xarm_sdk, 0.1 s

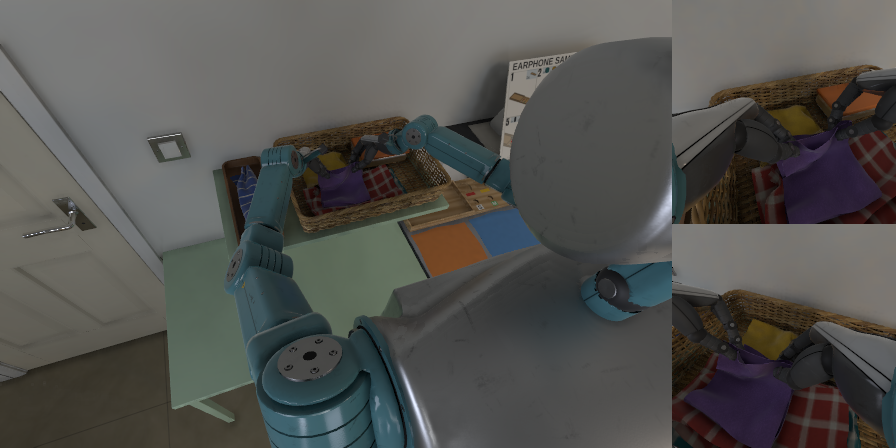R 599 -52 415, -12 54 -83, 99 1 -14, 0, tips 16 45 122, 20 58 125, 4 56 124. L 605 38 413, -11 -62 -78, -99 0 14, 0, tips 19 -38 126, 22 -52 126, 7 -47 125. Base. Camera -12 260 1095, 53 -24 -81, -33 -94 6
right.set_servo_cartesian([598.6, -52.2, 415.3, -170.2, -32.7, 85.0])
right.set_gripper_position(0)
right.move_thumb(15.8, 44.7, 122.1)
right.move_index(20.3, 57.8, 125.0)
right.move_middle(4.0, 56.2, 123.8)
left.set_servo_cartesian([605.4, 37.7, 412.9, 169.5, -37.6, -83.4])
left.set_gripper_position(0)
left.move_thumb(19.2, -37.8, 125.8)
left.move_index(22.0, -51.7, 126.0)
left.move_middle(7.5, -46.5, 125.5)
base.move(0.0, 0.0, 0.0)

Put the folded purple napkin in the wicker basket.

right.set_servo_cartesian([604.0, -52.1, 413.3, -170.2, -32.7, 85.0])
right.set_gripper_position(2)
right.move_thumb(17.4, 58.1, 116.4)
right.move_index(19.9, 44.6, 119.9)
right.move_middle(4.4, 53.2, 122.5)
left.set_servo_cartesian([613.9, 37.7, 410.0, 169.6, -37.6, -83.4])
left.move_thumb(18.0, -69.0, 111.6)
left.move_index(19.5, -32.4, 117.0)
left.move_middle(4.7, -37.8, 120.3)
base.move(-0.1, 0.0, 0.0)
